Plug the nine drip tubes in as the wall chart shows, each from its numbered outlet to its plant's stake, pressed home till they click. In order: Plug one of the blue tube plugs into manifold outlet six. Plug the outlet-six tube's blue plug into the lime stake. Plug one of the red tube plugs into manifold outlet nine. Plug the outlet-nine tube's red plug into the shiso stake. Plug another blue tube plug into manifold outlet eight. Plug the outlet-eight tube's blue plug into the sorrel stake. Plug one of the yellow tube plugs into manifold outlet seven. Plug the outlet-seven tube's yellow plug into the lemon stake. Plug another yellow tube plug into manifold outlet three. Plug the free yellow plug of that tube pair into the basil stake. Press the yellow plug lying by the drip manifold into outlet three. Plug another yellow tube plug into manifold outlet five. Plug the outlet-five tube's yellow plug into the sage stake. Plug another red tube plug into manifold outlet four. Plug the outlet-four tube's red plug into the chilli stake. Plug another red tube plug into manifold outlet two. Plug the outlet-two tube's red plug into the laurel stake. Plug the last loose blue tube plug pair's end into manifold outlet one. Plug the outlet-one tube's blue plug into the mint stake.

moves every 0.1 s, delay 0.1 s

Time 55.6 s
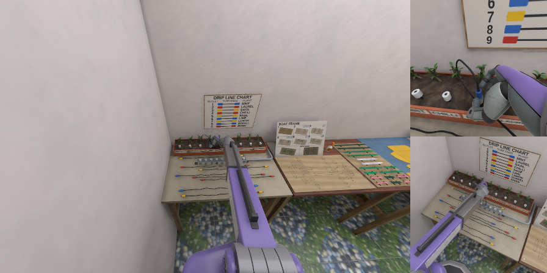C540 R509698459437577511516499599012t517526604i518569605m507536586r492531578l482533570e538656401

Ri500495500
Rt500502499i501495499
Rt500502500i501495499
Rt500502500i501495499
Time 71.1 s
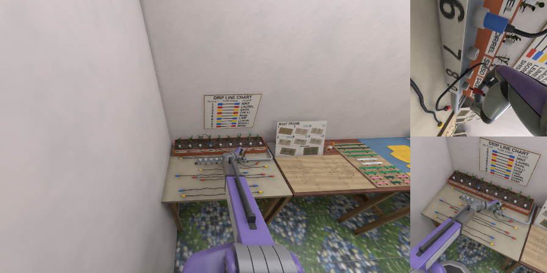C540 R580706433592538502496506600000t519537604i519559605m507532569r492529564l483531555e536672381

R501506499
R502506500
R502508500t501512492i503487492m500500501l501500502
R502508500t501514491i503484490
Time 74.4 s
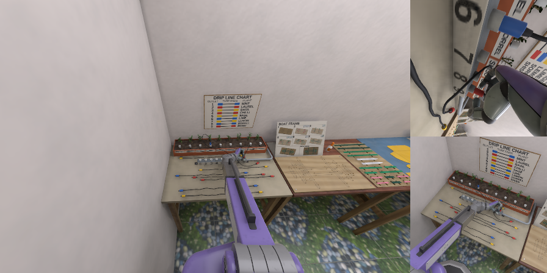C540 R580710433592538502496506600012t518526604i517570605m507536586r491531578l481532570e536676381

R488471498499498502500t499496501i499503500
R487457498498497504500t499493502i499507500
R491446497496496505500t499491503i499510501l500500501
R497440495496495506500t498489506i498510506
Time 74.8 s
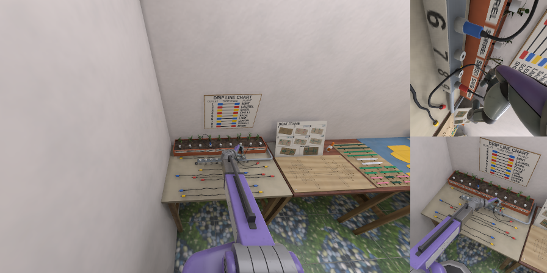C540 R576695433591542504492508599021t517520606i516576606m507536587r491531579l482532570e534661379

R505439492496494507500t498489510i498510511
R513440490496494507500t499489512i499510514
R523445486496494507500t499490510i501507510
R532451482496495506500t500491506i501505504
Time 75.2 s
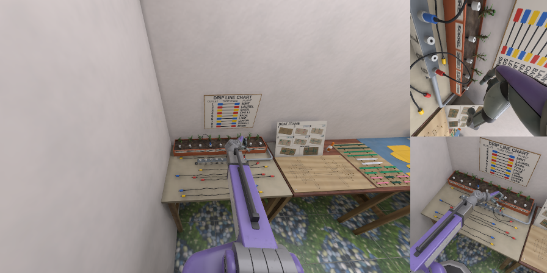C540 R578676430586550508484512598040t515507618i514588620m507536587r491531579l482532571e539643375

R541462476496495506500t501495503i501505501
R547477473496495506500t501497501i500504500
R551494471496494507500
R551509471496494507500t499499500
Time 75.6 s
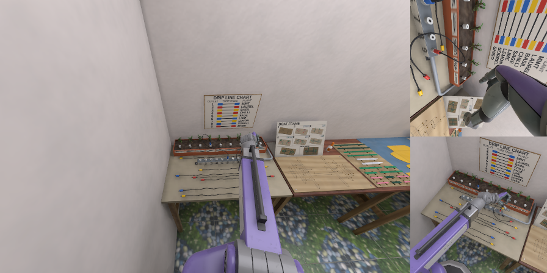C540 R593663421581558511475516596050t516501622i516594621m507536587r491531579l482532571e554627367

R545524474496495506500
R538538478495495506500
R529548483495495506500
R521553488496494507500
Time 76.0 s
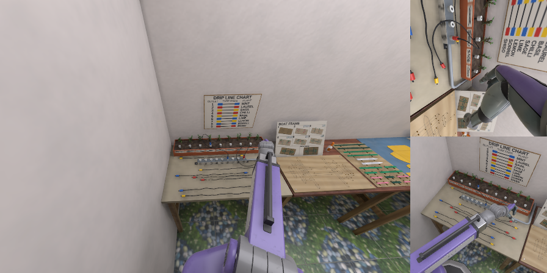C540 R610674412575565514467519592050t515500622i516594621m507536587r491531579l482532571e572630358

R515556491496494507500
R511556494496495507500
R508552496496496506500
R505544498497496505500
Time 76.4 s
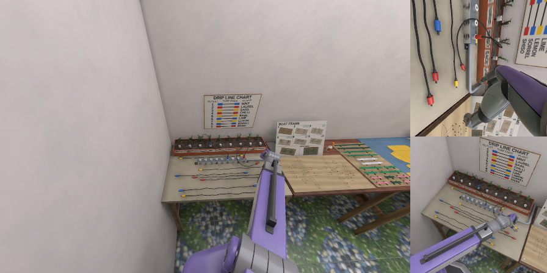C540 R615696409568572515458520589050t515500622i516594621m507536587r491531579l482532571e583645356

R503534499497497504500
R503526500
R502517501
R501509500
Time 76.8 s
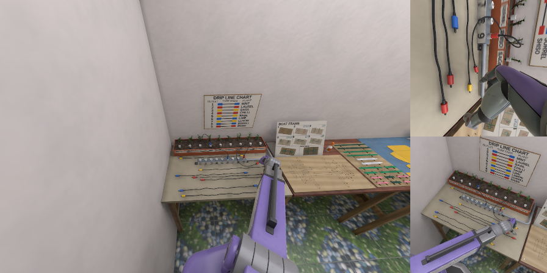C540 R617709409564575515455521587050t515500622i516594621m507536587r491531579l482532571e587655357

hold
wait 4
R499499500
hold
hold
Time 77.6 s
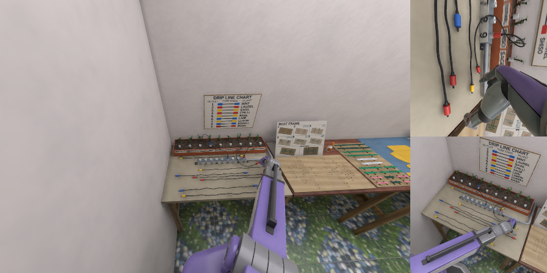C540 R617710409564575515455521587050t515500622i516594621m507536587r491531579l482532571e588657358

R500499500
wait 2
R503506502
R506512505501500499500
R507516506
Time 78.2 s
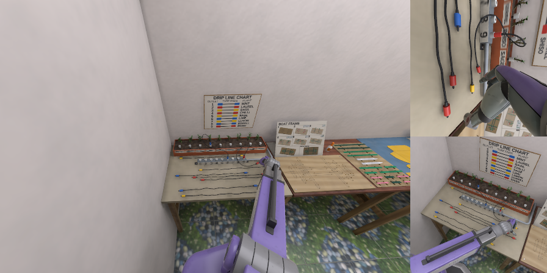C540 R618713410564575515455521587050t515500622i516594621m507536587r491531579l482532571e589659359

R506515504
R503513502500501500500
R502510499
R500506494
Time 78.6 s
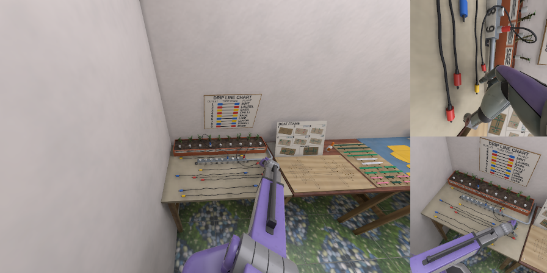C540 R619717411565575515456521587050t515500622i516594621m507536587r491531579l482532571e590663360

R501502489
R500500486
R501499485
R501499486
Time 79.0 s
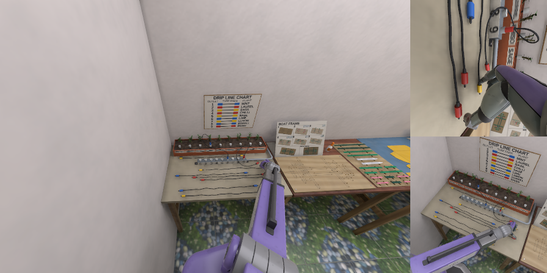C540 R620719407565575515456521587050t515500622i515595621m507536587r491531579l482532571e590664357

R500498487
R497494494
R492489503
R484488514
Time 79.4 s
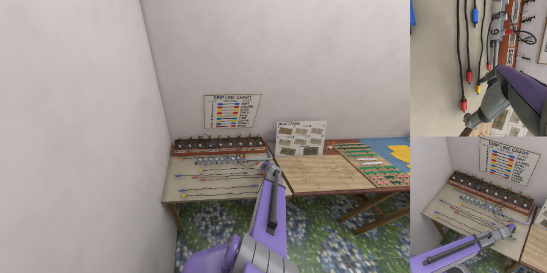C540 R619717403565575515456521587050t515500622i515595621m507536587r491531579l482532571e589663353

R477490522
R474496525
R476500523
R480504519
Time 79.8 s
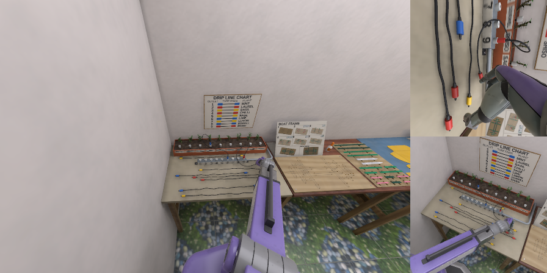C540 R610715412565575515456521587050t515500622i515595621m507536587r491531579l482532571e582661361

R484507515
R489509510
R494509504
R500506497
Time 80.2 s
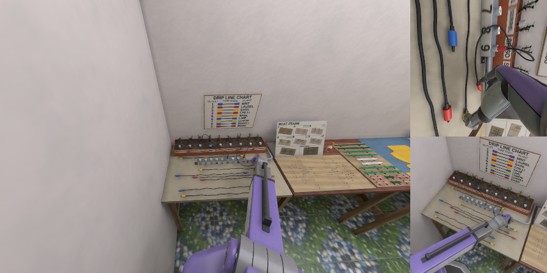C540 R605717417565575515456521587050t515500622i515595621m507536587r491531579l482532571e578663365

R504502491
R506500487
R507499487
R507500487
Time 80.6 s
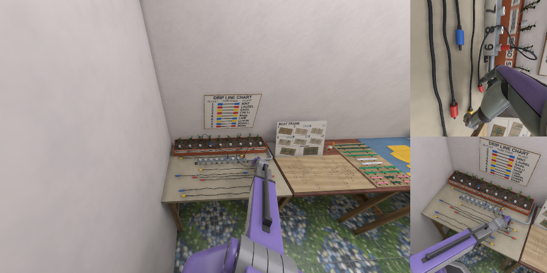C540 R606719414565575515456521587050t515500622i515595621m507536587r491531579l482532571e579664363

R507498488
R504492491
R501486497t501502500i500498500
R499489504502500501500t501504500i500496501r500500499
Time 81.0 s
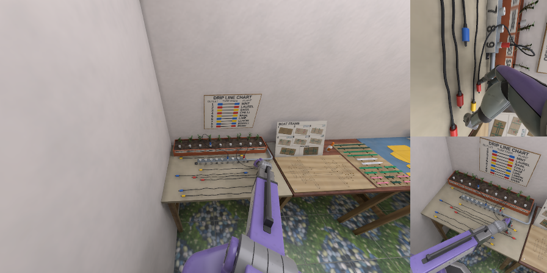C540 R609717410565575515456521587050t515500622i515594621m507536587r491531579l482532571e581663359

R498497509504500502500t501516500i500485502m500499497r500499497l501500498
R498502512506500503500t500502500i500496497m500501500r500500499l501500500
R497503513506500503500t500500498i500495490m500501501
R497503512506500503500t499501490i500497485
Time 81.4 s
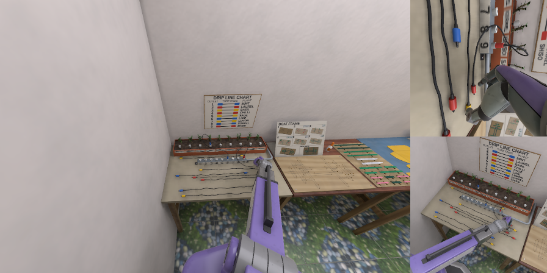C540 R608716414563576519455515588037t516508622i515585621m507536586r491531578l482532569e581662360

R497503511505500503500t500507486i501492486l500501501
R498502509505499502500t501510487i502491491
R499501507504499502500t501509492i501490497
R499500504t501509495i501491499
